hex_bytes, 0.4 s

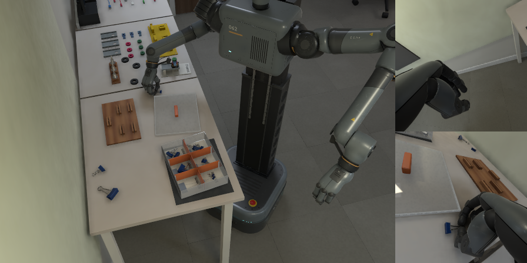R -263 1385 1536, 19 98 -6, -54 6 -84, 0, tips 17 35 107, 25 54 108, 6 44 68, -13 40 60. L 391 1122 715, -1 100 1, 75 -1 66, 15, tips 17 -31 123, 25 -63 125, 6 -63 125, -13 -41 67. Base. Camera 1383, -2 74 67, 100 3 0

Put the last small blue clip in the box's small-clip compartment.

85B7F9642800800800FFF8077F081080080080080080D8037FE80C80F800800800800800800D74800800800800800800800800800800800800800800800
